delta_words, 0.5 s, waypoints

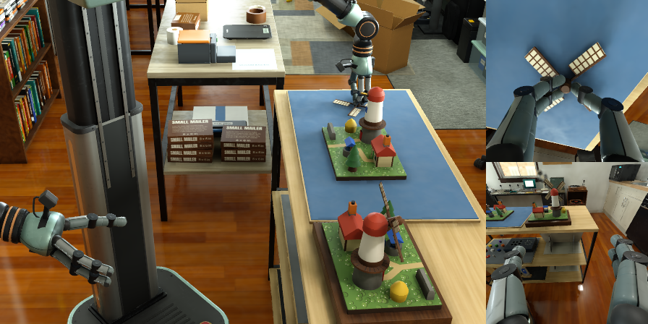R -225 672 788, 96 29 0, 1 -3 -100, 126, tips 0 -75 146, 12 74 147, -12 74 147. L 360 825 1675, 1 100 -3, -29 3 96, 8, tips 0 14 145, 12 -11 147, -12 -12 146. Base. Camera 862, 0 53 85, 100 0 0

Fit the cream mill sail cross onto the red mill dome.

R right 0 tipaway 0i500500500 L left 14 up 44 away 3 tipaway 4 cw 6 tipleft 2 close 8t500492497i500507498m500505498 B500500500
